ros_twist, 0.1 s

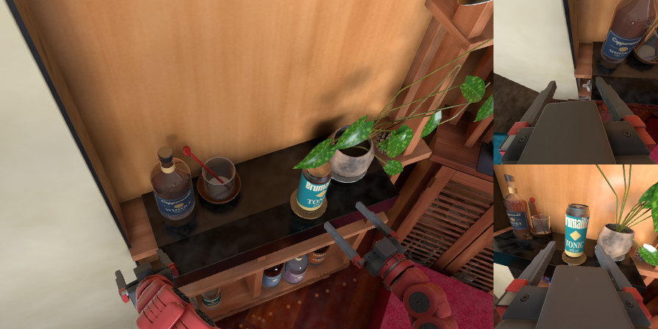R 664 -180 115, 97 20 -14, 21 -98 0, 80. L 720 267 116, 70 11 -71, 16 -99 0, 80. Camera 329 210 1054, 49 -21 -85, -37 -93 2

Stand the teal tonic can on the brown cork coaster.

finished: true
